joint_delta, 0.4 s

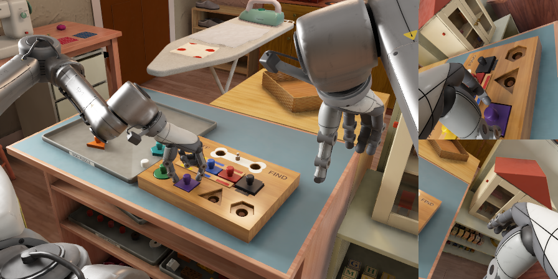R joints 90 92 -54 108 -87 85 -140, 528 -322 291, 0 0 -100, 100 0 0, 104, tips 9 -10 133, 25 112 135, 7 113 135, -11 113 131. L joints 83 59 -83 138 48 -60 72, 531 41 63, 4 -3 -100, -79 62 -5, 23, tips 14 -23 134, 17 -79 136, 6 -47 80, -11 -43 71. Torso joints 543. Camera 33 -536 611, 61 61 -50, 71 -70 1

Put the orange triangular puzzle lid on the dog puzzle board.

R499501500501500499501500 L523518510507537504490499t500500500i500500500m500499500r500500500 T501
